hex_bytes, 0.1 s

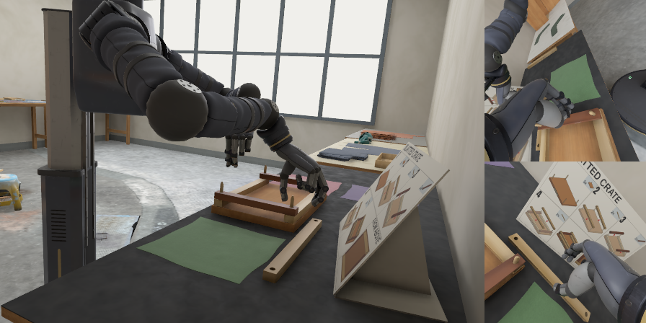R 158 238 828, 0 100 1, 99 0 -17, 56, tips 15 11 125, 23 82 125, 6 83 125, -10 40 66, -21 39 59. L -14 197 1007, 0 100 0, 19 0 98, 0, tips 15 -42 121, 25 -50 126, 4 -50 125, -10 -41 59, -21 -40 54. Base. Camera 1160, 1 19 98, 100 -8 0

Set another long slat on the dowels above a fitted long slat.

7BD8288B78027F291D6A1800800800800800800800800800800800800800800800800800800800800800FFF8007CD7EA7FE8217F280081C7F28008008007FE80480E800800800
